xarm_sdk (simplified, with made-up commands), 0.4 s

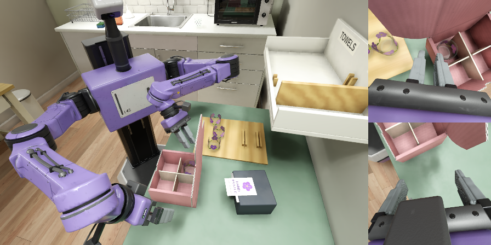R 615 -178 949, -9 42 -90, 87 47 14, 94. L 458 51 890, 61 13 -78, 18 -98 -2, 20. Base. Camera 838 -204 1418, -62 39 -68, 58 82 -6
right.set_servo_cartesian([615.1, -178.4, 948.6, 171.4, -23.9, 122.1])
right.set_gripper_position(850)
left.set_servo_cartesian([458.1, 50.7, 889.7, -178.7, -38.8, 9.8])
left.set_gripper_position(182)
base.move(0.0, 0.0, 0.0)

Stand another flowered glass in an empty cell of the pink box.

right.set_servo_cartesian([615.1, -178.4, 948.5, 171.4, -23.9, 122.1])
left.set_servo_cartesian([437.9, 99.9, 876.2, -179.8, -34.6, -10.7])
